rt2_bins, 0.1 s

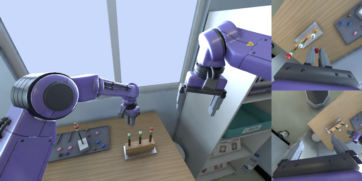R 478 -100 449, 0 0 -100, 0 100 0, 94. L 575 161 212, 0 0 -100, 39 92 0, 18. Base. Camera 138 22 699, 83 21 -51, 24 -97 0

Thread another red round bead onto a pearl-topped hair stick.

0 128 128 128 128 128 128 0 125 116 135 128 128 128 255 128 128 128
